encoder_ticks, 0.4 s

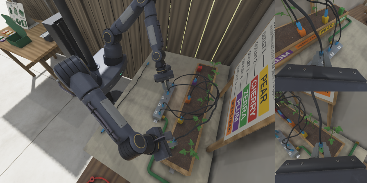R joints 4 49 -25 60 50 56 -90, 696 -279 199, 49 50 -71, 71 -71 -1, 13. L joints 0 46 14 104 5 -1 -49, 568 14 116, 50 -50 -71, -70 -71 1, 13. Torso joints 528. Base. Camera 679 -437 769, -35 46 -81, 87 48 -10
2094,2600,1768,2735,2612,2689,1026,13,2052,2571,2205,3231,2110,2035,1487,13,528,0,0,2048

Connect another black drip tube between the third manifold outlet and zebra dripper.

2098,2603,1773,2743,2615,2678,1014,0,2066,2593,2213,3234,2101,2013,1481,0,528,0,0,2048
